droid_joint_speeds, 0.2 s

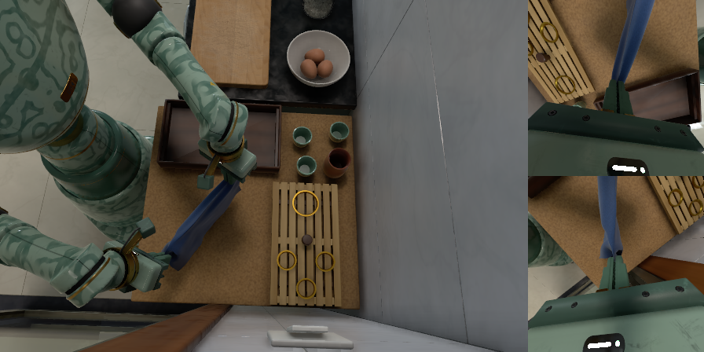R joints 5 10 10 116 74 -130 -30, 403 -279 155, 28 25 -93, 95 -24 22, 2. L joints 48 -15 -41 57 60 -111 -35, 494 -78 155, 5 -15 -99, -91 41 -11, 2. Torso joints 436. Base. Camera 585 -301 914, -2 31 -95, 98 22 4

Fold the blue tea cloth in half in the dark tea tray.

[-0.15, -0.22, 0.20, 0.17, 0.38, -0.06, 0.45, 1.00, 0.25, -0.03, -0.07, -0.30, 0.07, 0.02, -0.62, 1.00, 0.001, 0.000, 0.000, 0.00]
